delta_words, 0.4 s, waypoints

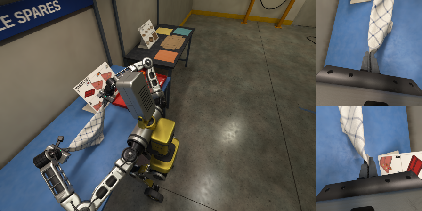R -406 804 738, -46 88 -15, -86 -39 33, 2. L -538 804 381, -16 80 58, 85 41 -33, 2. Base. Camera 1005, 0 74 68, 100 0 0

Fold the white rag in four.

R left 29 down 32 away 9 tipaway 0 close 2 L left 29 down 32 away 8 tipnear 1 ccw 1 tipright 1 open 2 B500500500
